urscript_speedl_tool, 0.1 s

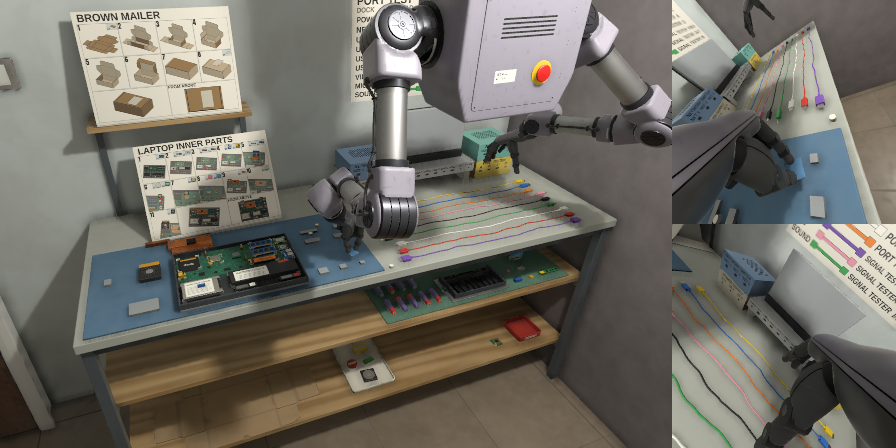R 557 642 1455, 0 100 0, -58 0 81, 96, tips 15 -12 123, 26 105 124, 5 106 125, -16 106 122, -40 102 103. L 48 760 1136, -1 100 -1, -67 -1 -74, 1, tips 14 -34 125, 21 -57 126, 5 -44 65, -12 -41 57, -27 -38 53. Base. Camera 814, 0 52 86, 100 0 0

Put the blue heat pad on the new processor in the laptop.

speedl(in_tool([0.000, 0.000, 0.000, 0.00, 0.00, 0.00]), a=5) # right
rq_move(0) # right
set_thumb([0.000, 0.000, 0.000]) # right
set_index([0.000, 0.000, 0.000]) # right
set_middle([0.000, 0.000, 0.000]) # right
set_ring([0.000, 0.000, 0.000]) # right
set_little([0.000, 0.000, 0.000]) # right
speedl(in_tool([0.001, 0.001, -0.029, 0.00, 0.00, 0.00]), a=5) # left
rq_move(254) # left
set_thumb([0.000, 0.000, 0.000]) # left
set_index([0.000, 0.000, 0.000]) # left
set_middle([0.000, 0.000, -0.014]) # left
set_ring([-0.001, -0.008, -0.012]) # left
set_little([0.000, 0.000, 0.000]) # left
set_base([0.000, 0.000, 0.00])
